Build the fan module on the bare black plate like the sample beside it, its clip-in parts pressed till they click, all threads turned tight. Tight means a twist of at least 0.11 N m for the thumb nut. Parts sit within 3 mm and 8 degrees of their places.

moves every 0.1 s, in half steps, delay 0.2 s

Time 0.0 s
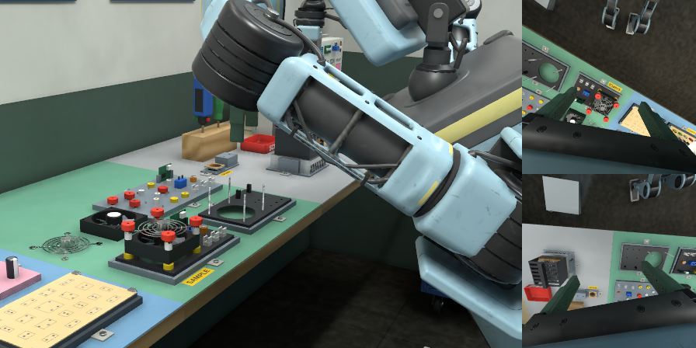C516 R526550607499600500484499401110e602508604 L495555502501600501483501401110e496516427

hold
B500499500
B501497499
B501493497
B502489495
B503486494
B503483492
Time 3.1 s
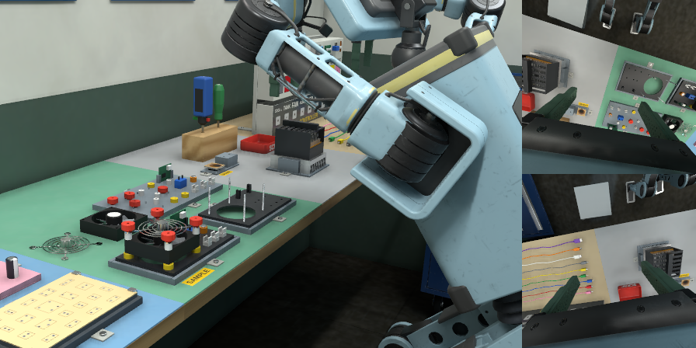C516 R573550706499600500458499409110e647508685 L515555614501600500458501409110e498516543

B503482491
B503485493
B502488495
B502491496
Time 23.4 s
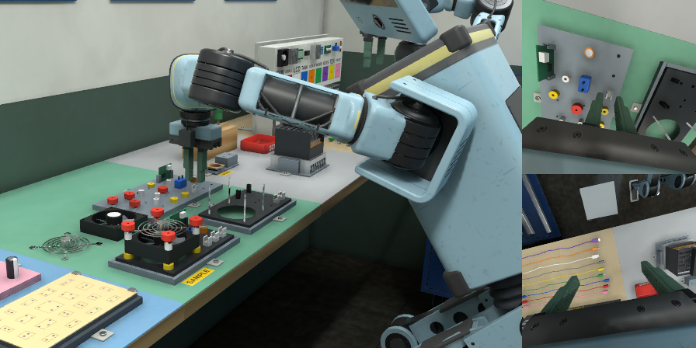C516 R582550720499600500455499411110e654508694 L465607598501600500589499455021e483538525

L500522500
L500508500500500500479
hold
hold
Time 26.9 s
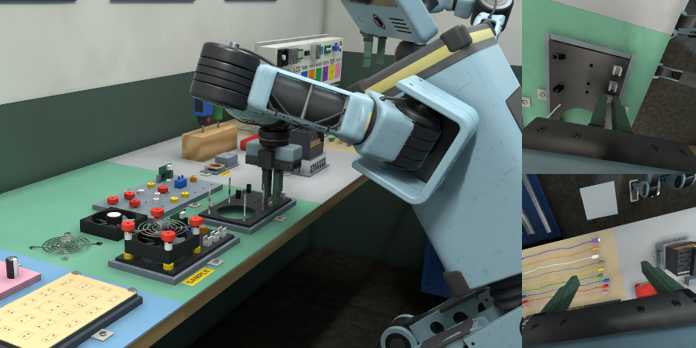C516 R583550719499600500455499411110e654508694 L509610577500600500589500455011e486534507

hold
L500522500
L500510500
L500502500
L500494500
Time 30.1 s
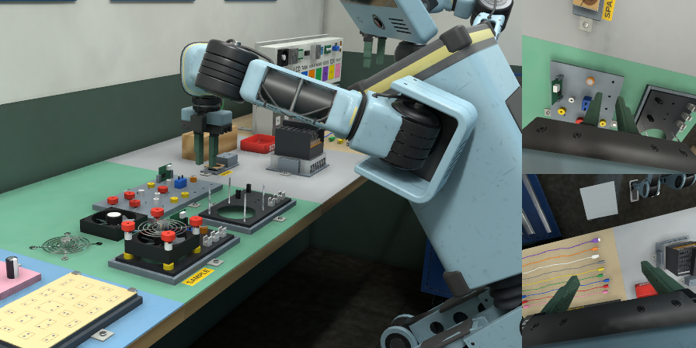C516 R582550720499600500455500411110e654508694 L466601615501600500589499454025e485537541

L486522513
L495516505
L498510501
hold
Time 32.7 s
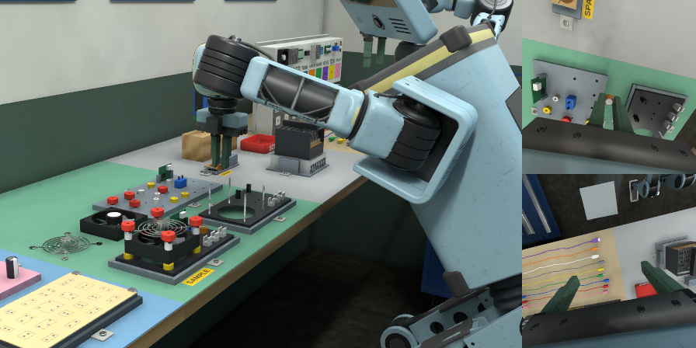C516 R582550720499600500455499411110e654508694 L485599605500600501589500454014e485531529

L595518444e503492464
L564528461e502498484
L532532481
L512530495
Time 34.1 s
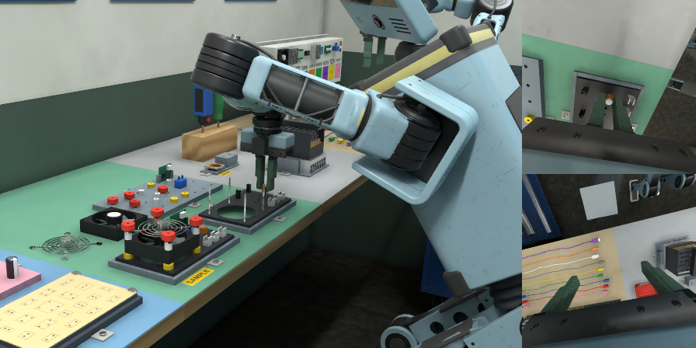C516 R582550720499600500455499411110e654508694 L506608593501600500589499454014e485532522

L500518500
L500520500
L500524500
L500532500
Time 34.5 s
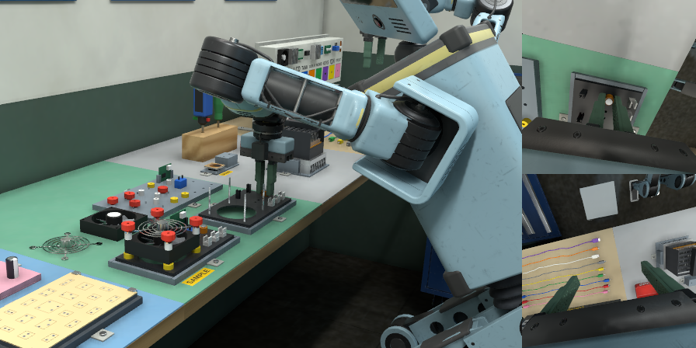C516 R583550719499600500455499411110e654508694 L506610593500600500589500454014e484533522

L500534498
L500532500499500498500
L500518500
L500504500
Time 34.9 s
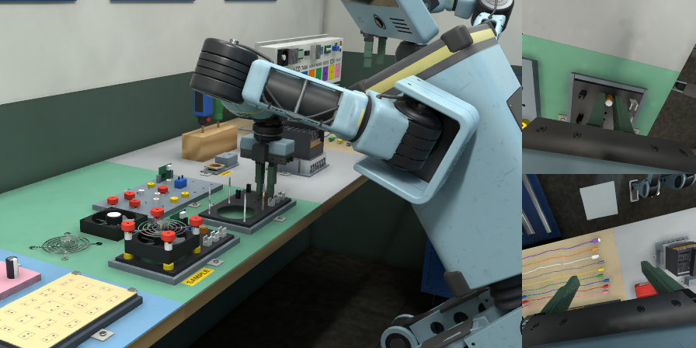C516 R583550719499600500455499411110e654508694 L506611593500600500589500454015e484534523

L500496500e502490499
L500488500
L500488500
hold
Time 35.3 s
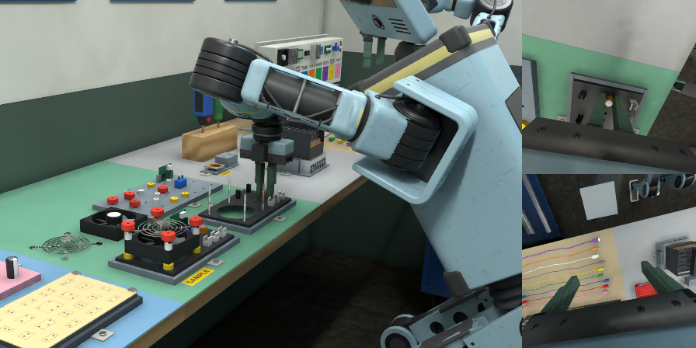C516 R582550720499600500455499411110e654508694 L506611593501600500589499454014e485532523

hold
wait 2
L500504500
L500508500
hold
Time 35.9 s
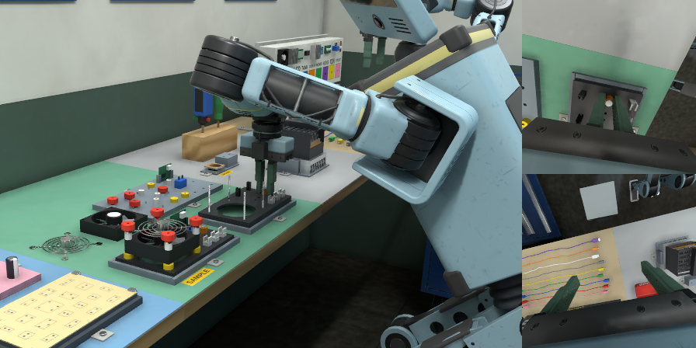C516 R582550720499600500455499411110e654508694 L506610593501600500589499454014e485532522

L500502500500500500511
hold
hold
hold
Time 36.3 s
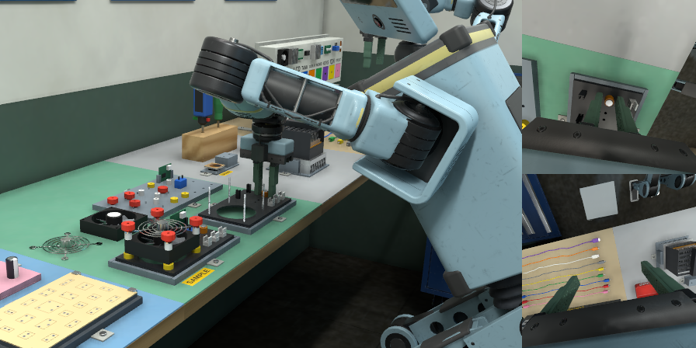C516 R582550720499600500455499411110e654508694 L506611593501600500589499454025e484533523

L500496500
L500482500
L491466502
L463454509
L431450520
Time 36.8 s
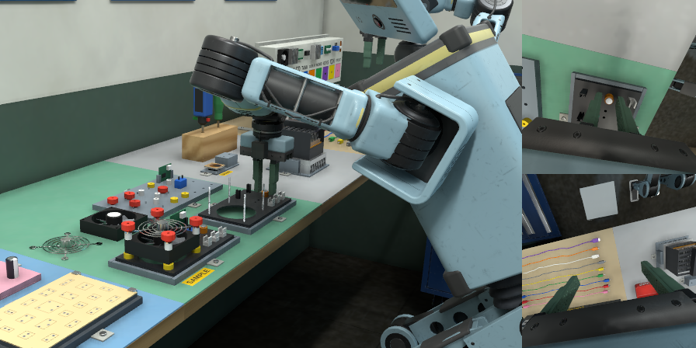C516 R582550720499600500455499411110e654508694 L505607593501600500589499454025e485531522

L402458527e502494507
L387474531
L382486532
L382496532
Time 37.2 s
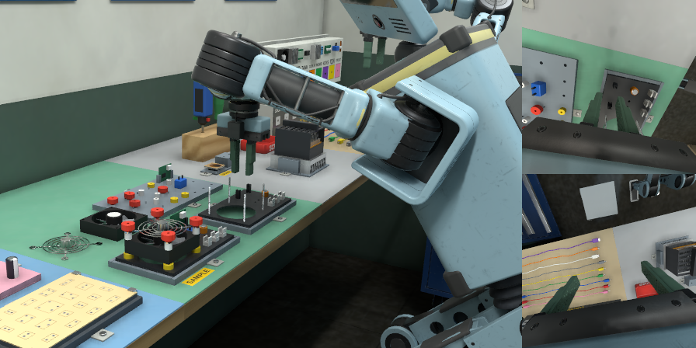C516 R582550720499600500455499411110e654508694 L486599598501600500589499454025e485531523

L387504531500498502500
L400510528e497522553
L429514521e500516541
L457516514
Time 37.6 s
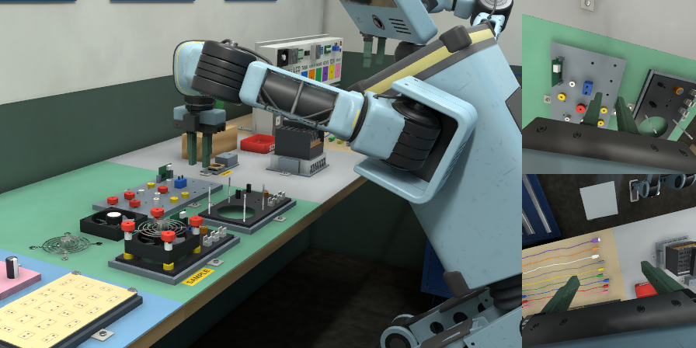C516 R582550720499600500455500411110e654508694 L462599605502600500589498455025e484536532

L478518507
L491516502
L498510501
L500504500
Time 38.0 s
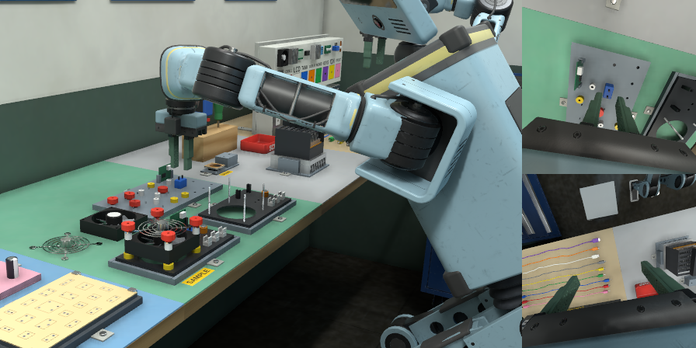C516 R582550720499600500455499411110e654508694 L456602606501600500589499455025e484539536

L500502500
hold
hold
hold
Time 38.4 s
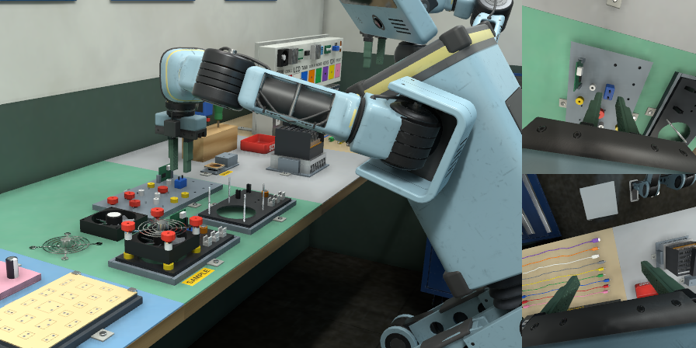C516 R582550720499600500455499411110e654508694 L456603606501600500589499455025e484539536

L500508500
L500516500
L500524500
L500528500
L500530500
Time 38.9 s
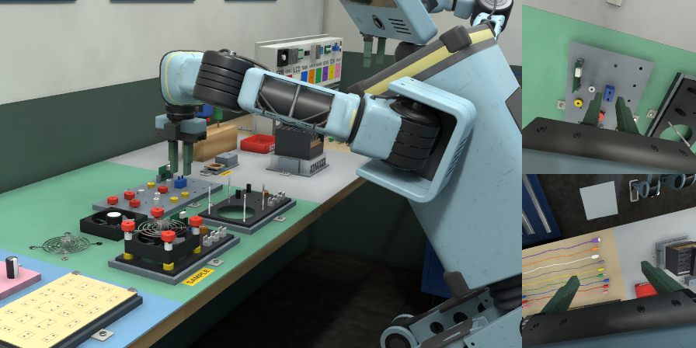C516 R582550720499600500455499411110e654508694 L456606606501600500589499455025e483540536

L500526500
L500516500
L500506500500500500475
L500502500
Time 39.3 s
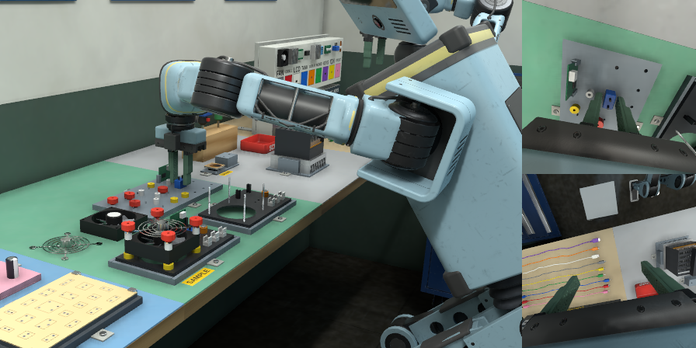C516 R582550720499600500455499411110e654508694 L456611606501600500589499455025e483543536

hold
hold
L500498500
L502486499
L507470498
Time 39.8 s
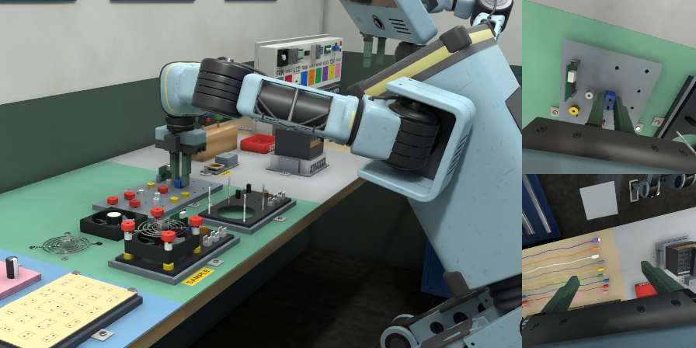C516 R582550720499600500455499411110e654508694 L456611606501600500589499455017e483543536

L531460485
L561456470e504460452
L588460456e507456434
L605468446e509460432
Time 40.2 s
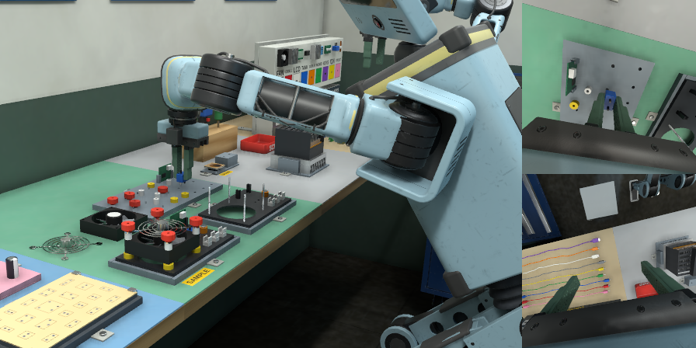C516 R582550720499600500455499411110e654508694 L460605604501600500589500455017e483537530

L614480442e510470435
L616490443e511478441
L608504447e508488451
L597520452e506496462
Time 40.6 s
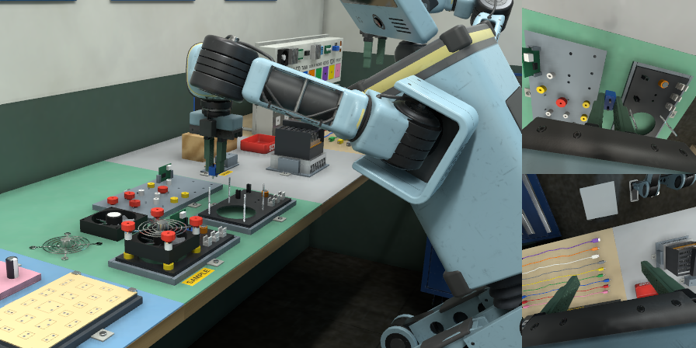C516 R582550720499600500455499411110e654508694 L483599593500600500589500455017e486530516

L566530467e501504480
L533532484e497510495
L512528495e496510501
L505520497
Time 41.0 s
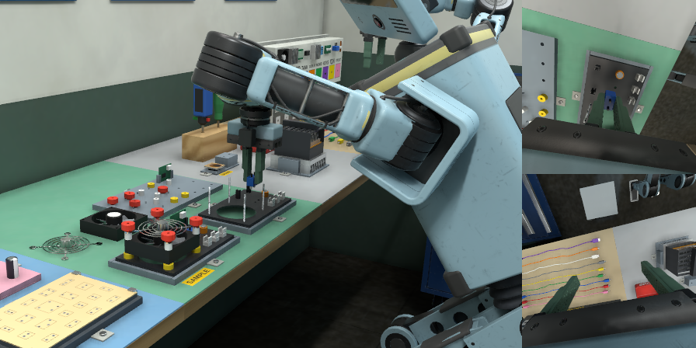C516 R582550720499600500455499411110e654508694 L500603584500600500589500455017e486531511

L502510500
hold
L500502500
hold
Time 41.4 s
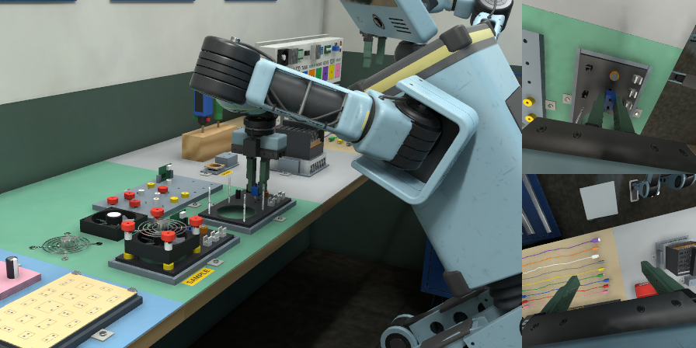C516 R582550720499600500455499411110e654508694 L501606584501600500589499455017e486532512

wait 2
L500504500
L500508500
L500512500
L500516500
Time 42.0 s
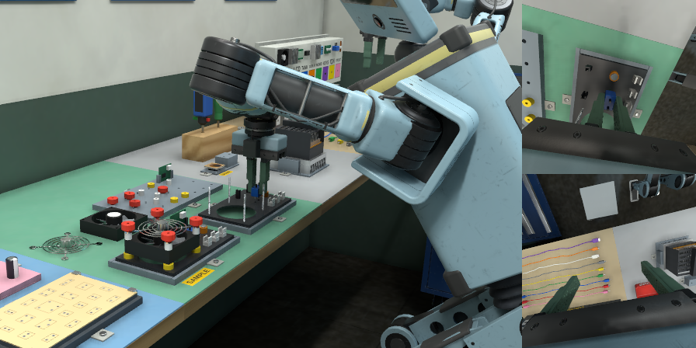C516 R582550720499600500455499411110e654508694 L501607584501600500589499455017e485532512

L500518500
L500520500
L500524500
L500530500
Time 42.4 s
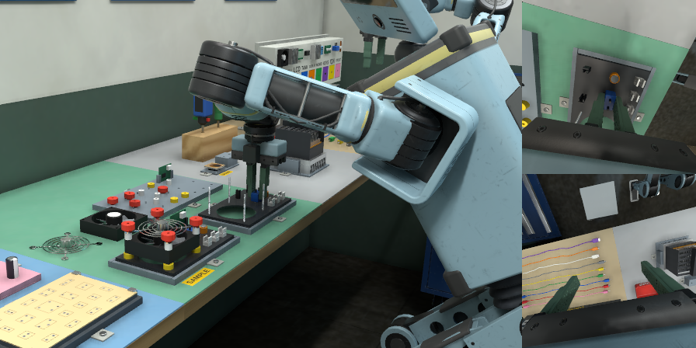C516 R582550720499600500455499411110e654508694 L501610584501600500589499455017e485534512

L500534500
hold
L500522500
L500510500
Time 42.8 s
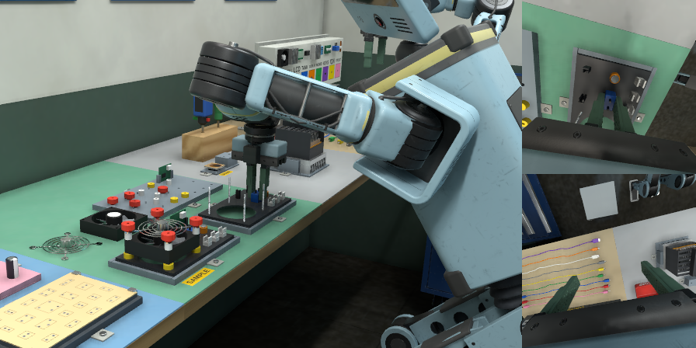C516 R583550719499600500455499411110e654508694 L501610584500600500589500455017e485534512

L500502500
L500494500
hold
hold
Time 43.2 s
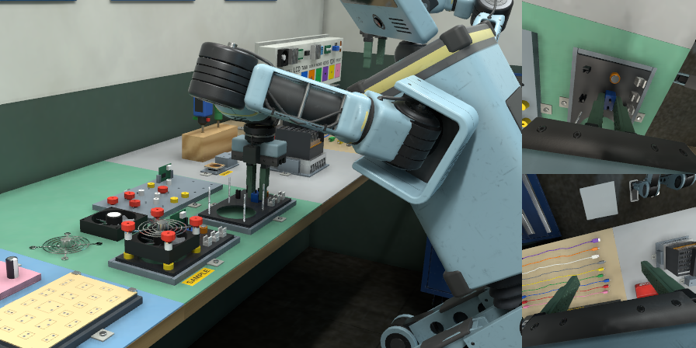C516 R582550720499600500455499411110e654508694 L501610584501600500589499455017e485534512

hold
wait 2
L500502500
L500504500
L500504500
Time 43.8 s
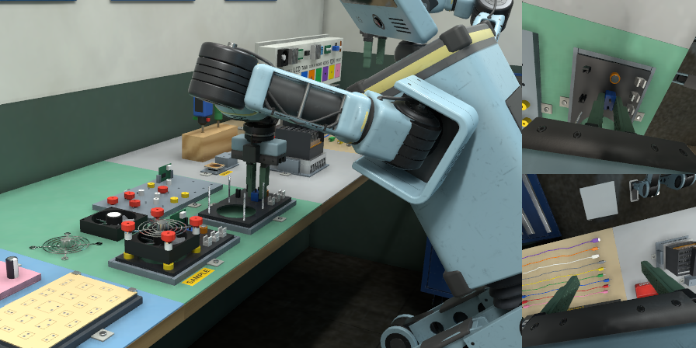C516 R582550720499600500455499411110e654508694 L501610584501600500589499455017e485534512

L500502500500500500510
L500500500500500500509
hold
hold
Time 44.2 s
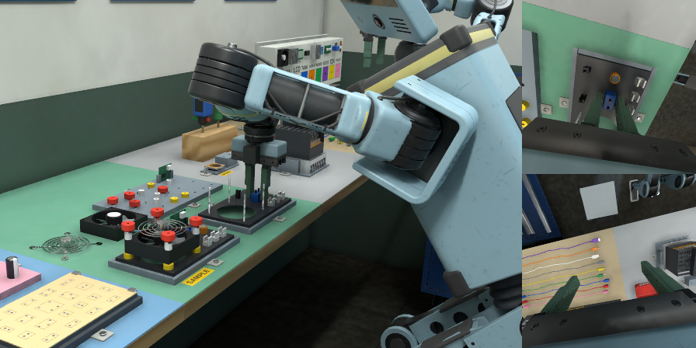C516 R582550720499600500455499411110e654508694 L501610584501600500589499455026e485534512

L500498500
L500482500e505486497
L497462503e507478496
L478452513e507478498
L452454527500500498496e504484509
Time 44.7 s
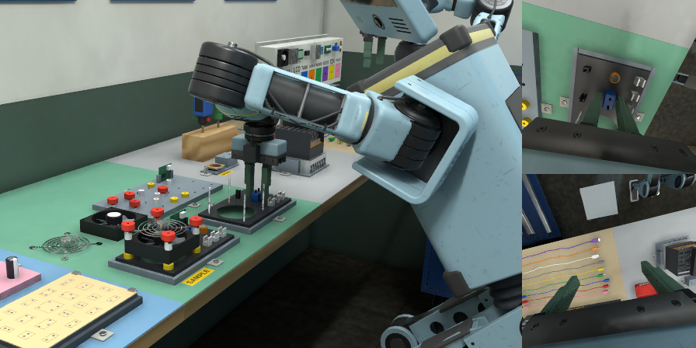C516 R582550720499600500455499411110e654508694 L501607584501600500589499455026e486532512

L420462546e498494531
L398470561e493504550
L389478564e492510562
L386482566500500502500e496508573
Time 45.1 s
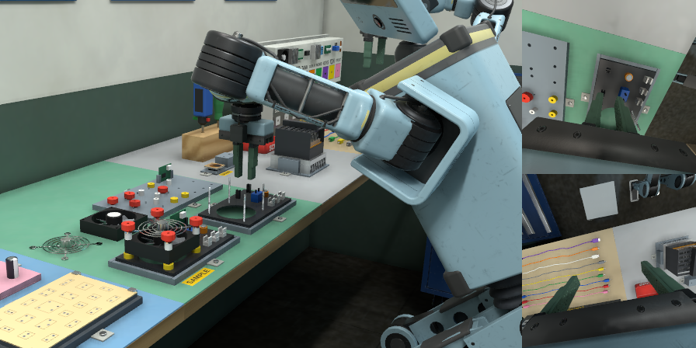C516 R582550720499600500455500411110e654508694 L488598591502600500589499455022e486530518

L389490564
L395494562
L408502555
L420506548
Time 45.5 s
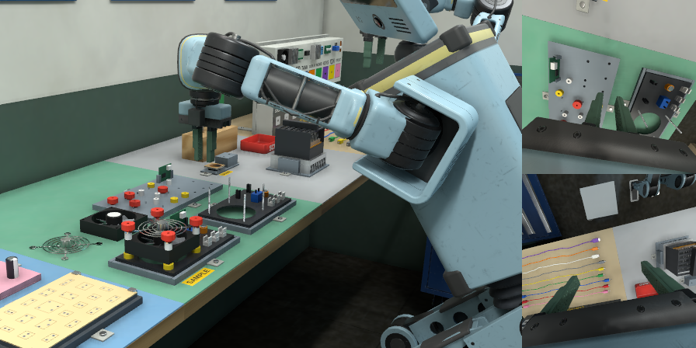C516 R582550720499600500455500411110e654508694 L465595605502600500589498455022e485534534

L428510541
L445516531
L464522522
L479522511
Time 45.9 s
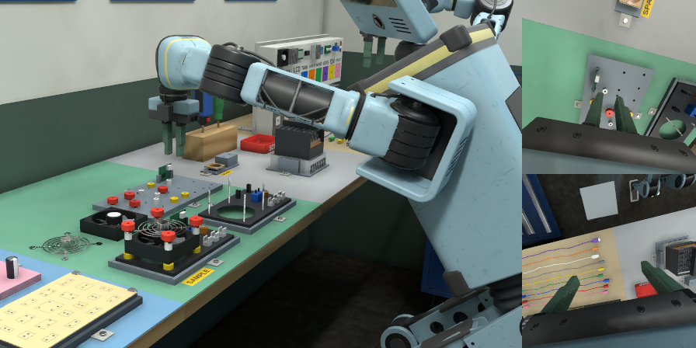C516 R582550720499600500455500411110e654508694 L448596615502600500589499455022e487540551

L490518506
L496510501
hold
L500502500
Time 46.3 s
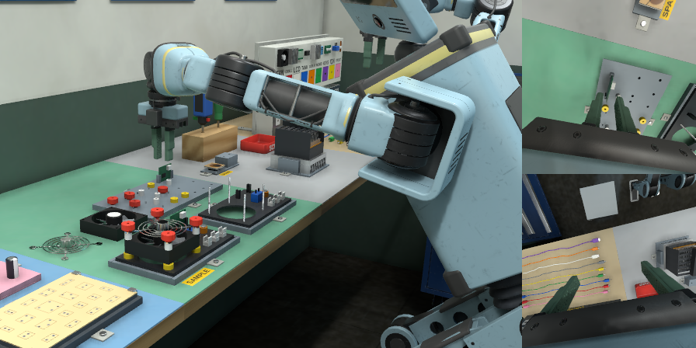C516 R582550720499600500455500411110e654508694 L444600617501600500589499455022e488544555

hold
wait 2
L500508500
L500518500
L500532500500502500500
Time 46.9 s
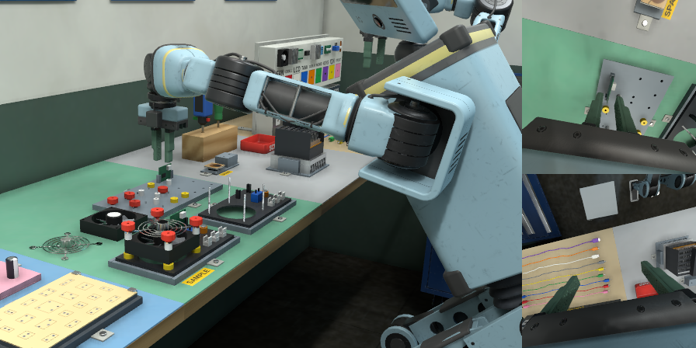C516 R582550720499600500455499411110e654508694 L444600617501600500589499455022e488544555

L500536500
L500526500
L500510500500500500478
hold
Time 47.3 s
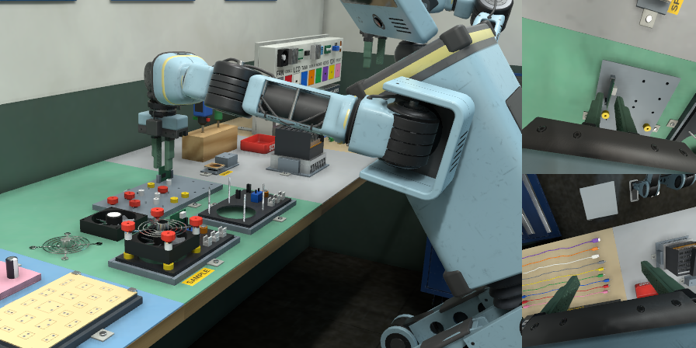C516 R582550720499600500455499411110e654508694 L444607617501600500589499454022e487547554

L500500500
hold
L500498500
L500486500
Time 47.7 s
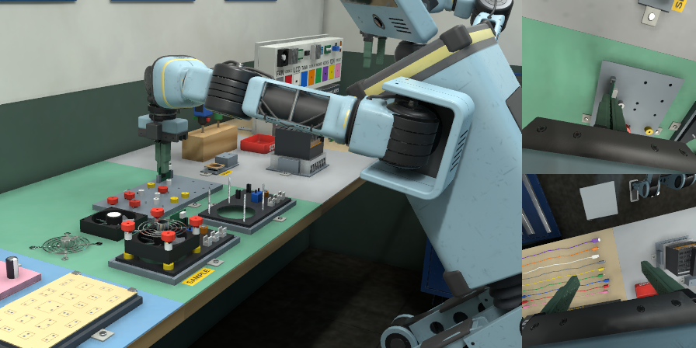C516 R582550720499600500455499411110e654508694 L444607617501600500589499454000e487547554

L500470500
L502458499
L509452496
L533448484
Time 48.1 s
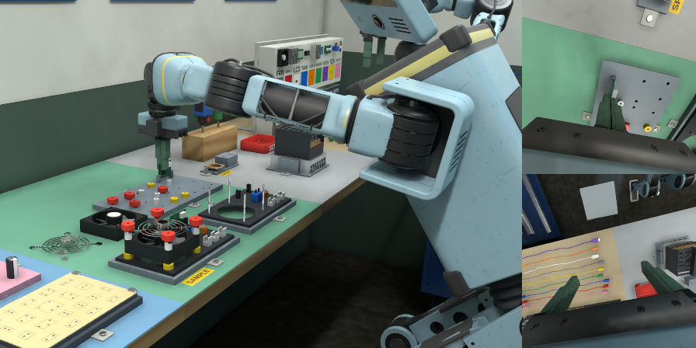C516 R582550720499600500455499411110e654508694 L444603617501600500589499454000e488545554

L557450469e490448427
L575462457e491446415
L589480452
L598494449500498498500
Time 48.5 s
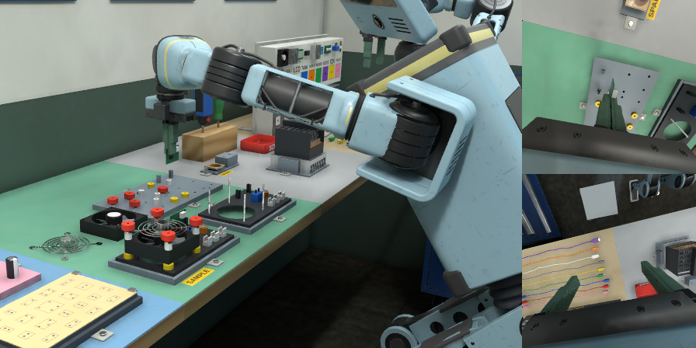C516 R582550720499600500455499411110e654508694 L452593613500600500589500454000e486535542

L605506444
L610514441e503482424
L607522443e506484436
L595526450
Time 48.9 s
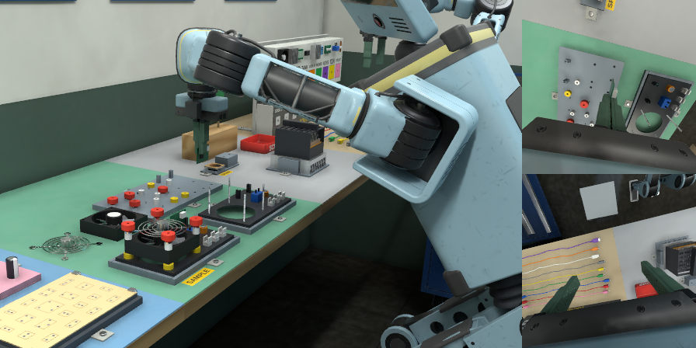C516 R582550720499600500455499411110e654508694 L474592601500600500589500455000e486529524

L567526465
L538526479
L517522490
L507516496
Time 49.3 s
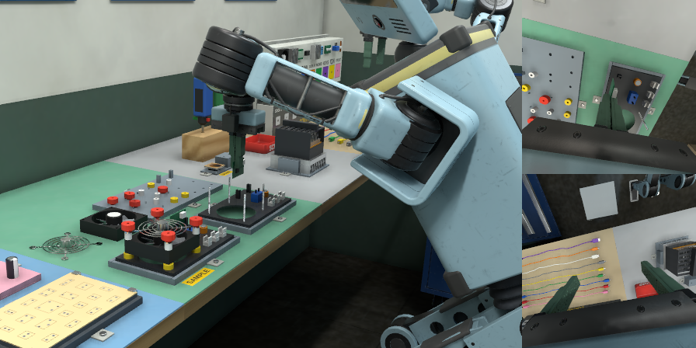C516 R582550720499600500455499411110e654508694 L491597592500600500589500455000e486529516

L502508500
L500504500
hold
hold
